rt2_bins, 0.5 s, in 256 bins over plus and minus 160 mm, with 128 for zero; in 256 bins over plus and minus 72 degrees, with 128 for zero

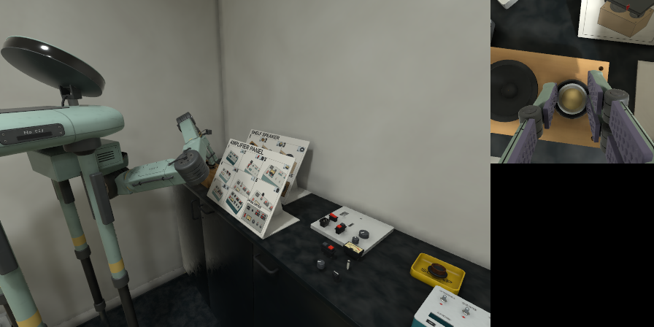R 680 -114 142, 49 -12 -87, -25 -97 0, 30. Base. Camera -201 -891 509, 80 51 -32, 53 -85 -2

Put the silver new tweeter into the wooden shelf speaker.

0 128 129 116 128 128 128 203 128 128 128
